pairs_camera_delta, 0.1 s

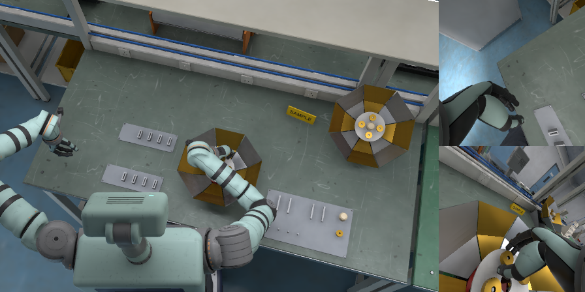R 11 46 1742, 1 41 91, 87 -45 19, 29, tips 13 18 105, 20 59 105, 5 59 105. L -521 17 1648, 61 34 72, 79 -38 -48, 16, tips 13 -25 105, 20 -54 105, 6 -54 106. Base. Camera 1718, -1 -41 -91

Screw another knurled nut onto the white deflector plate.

R: position x=+0 y=+0 z=+0 rotation rx=-0.2 ry=-3.5 rz=-7.9 grip=-1 thumb thumb_x=+0 thumb_y=+0 thumb_z=+0 index index_x=+0 index_y=+0 index_z=+0 middle middle_x=+0 middle_y=+0 middle_z=+0 | L: position x=+0 y=+0 z=+0 rotation rx=+0.0 ry=-0.1 rz=+0.0 grip=+1 thumb thumb_x=+0 thumb_y=+0 thumb_z=+0 index index_x=+0 index_y=+1 index_z=+0 middle middle_x=+0 middle_y=+0 middle_z=+0 | base forward=+0 left=+0 turn_left=+0.0
